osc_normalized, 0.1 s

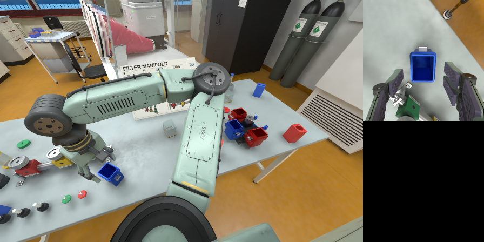R 504 179 115, 0 0 -100, -74 67 0, 69. Base. Head -17 46. Camera 233 -24 549, 67 -20 -72, -29 -96 0

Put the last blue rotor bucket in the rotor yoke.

[0.002, -0.003, -0.072, 0.000, 0.000, 0.000, -0.15, 0.000, 0.000, 0.000, 0.000, 0.000]
